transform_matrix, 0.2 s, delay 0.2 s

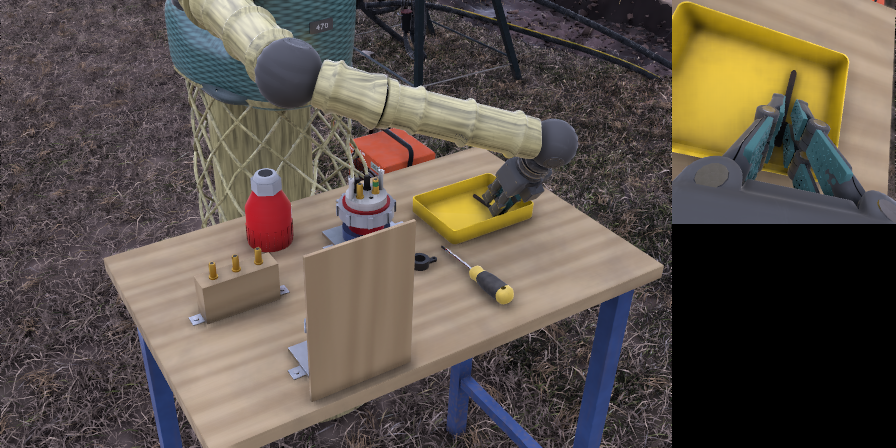R 700 94 37, -57 5 -82, 8 100 0, 11. Base. Camera 1723 -943 913, -71 45 -54, 55 84 -2
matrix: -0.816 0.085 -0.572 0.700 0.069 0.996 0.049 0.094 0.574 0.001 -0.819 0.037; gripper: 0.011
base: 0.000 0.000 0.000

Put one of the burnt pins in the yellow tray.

matrix: -0.816 0.085 -0.571 0.700 0.070 0.996 0.048 0.094 0.573 0.000 -0.819 0.037; gripper: 0.026
